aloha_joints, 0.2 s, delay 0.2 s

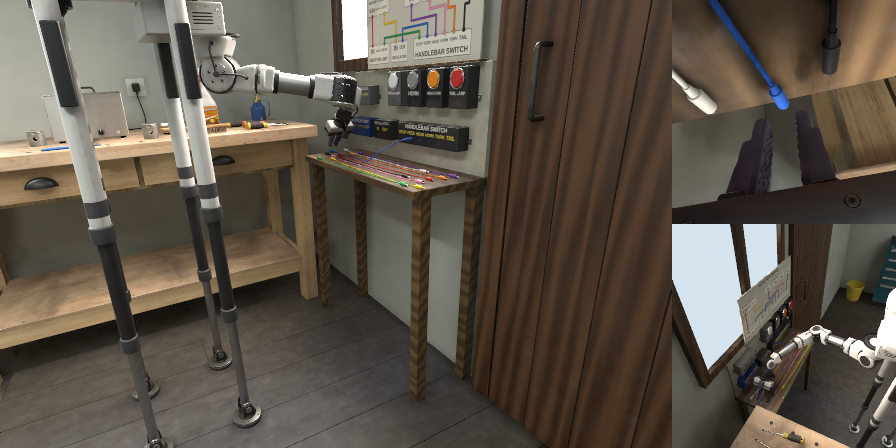R joints 29 80 -98 89 104 -47 -38, 776 297 805, 2 65 -76, -100 4 0, 20. Torso joints 616. Base. Camera -112 -1271 1061, 46 82 -33, 86 -50 -5
[0.508, 1.401, -1.710, 1.545, 1.819, -0.822, -0.658, 0.18, 0.616, 0.000, 0.000, 0.000]

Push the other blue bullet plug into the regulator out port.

[0.485, 1.372, -1.699, 1.501, 1.836, -0.848, -0.732, 0.18, 0.616, 0.000, 0.000, 0.000]
